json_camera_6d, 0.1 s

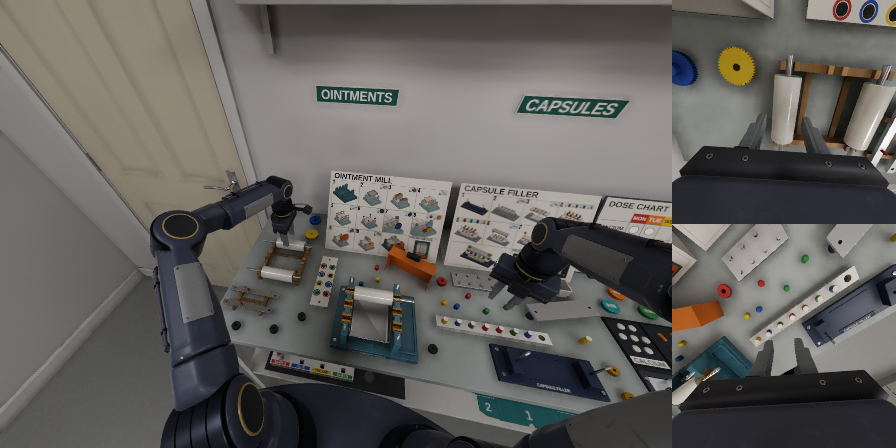R 413 187 575, 0 72 69, 76 45 -47, 30. L -177 51 870, 0 72 69, -19 68 -71, 50. Base. Camera 707, 0 -72 -69
{"right": {"position": [0.413, 0.187, 0.575], "rotation": [0.647, -0.527, 0.552, 0.763, 0.446, -0.469], "gripper": 0.030}, "left": {"position": [-0.177, 0.051, 0.870], "rotation": [0.982, 0.131, -0.139, -0.191, 0.679, -0.708], "gripper": 0.050}, "base": [0.000, 0.000, 0.000]}

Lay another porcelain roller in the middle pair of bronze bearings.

{"right": {"position": [0.413, 0.186, 0.575], "rotation": [0.647, -0.526, 0.552, 0.763, 0.445, -0.469], "gripper": 0.030}, "left": {"position": [-0.177, 0.053, 0.872], "rotation": [0.981, 0.134, -0.142, -0.195, 0.678, -0.708], "gripper": 0.050}, "base": [0.000, 0.000, 0.000]}
